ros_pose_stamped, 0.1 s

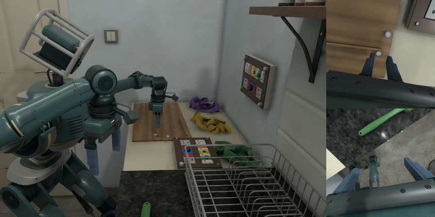R 382 -298 249, 0 0 -100, 0 -100 0, 110. L 339 302 80, 0 1 -100, 26 -96 -1, 28. Base. Camera 684 -830 617, -25 90 -36, 96 28 2
right_pose: {position: {x: 0.3817, y: -0.2981, z: 0.2491}, orientation: {x: -1.000, y: 0.000, z: 0.000, w: 0.000}}
right_gripper: {position: 0.1100}
left_pose: {position: {x: 0.3387, y: 0.3017, z: 0.0800}, orientation: {x: -0.991, y: -0.133, z: -0.001, w: 0.003}}
left_gripper: {position: 0.0281}
base: {forward: 0.0000, left: 0.0000, turn_left: 0.000}

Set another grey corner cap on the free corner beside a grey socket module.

right_pose: {position: {x: 0.3819, y: -0.2980, z: 0.2491}, orientation: {x: -1.000, y: 0.000, z: 0.000, w: 0.000}}
left_pose: {position: {x: 0.3232, y: 0.3014, z: 0.0644}, orientation: {x: -0.983, y: -0.181, z: 0.003, w: 0.001}}
